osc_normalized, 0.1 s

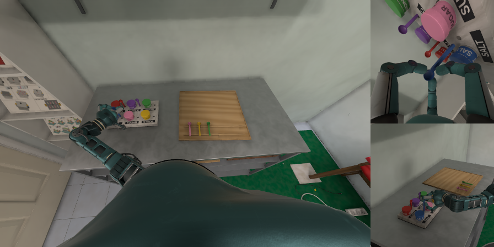R 638 292 126, 90 -6 -44, -7 96 -26, 22, tips 0 -20 136, 14 8 134, -18 10 136. Base. Camera 98 -15 689, 53 -11 -84, -21 -98 0

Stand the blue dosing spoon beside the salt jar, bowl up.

[0.000, 0.000, -0.005, 0.000, 0.000, 0.000, 0.90, 0.000, 0.000, 0.000, 0.000, 0.000, 0.000, 0.000, 0.000, 0.000, 0.000, 0.000, 0.000]
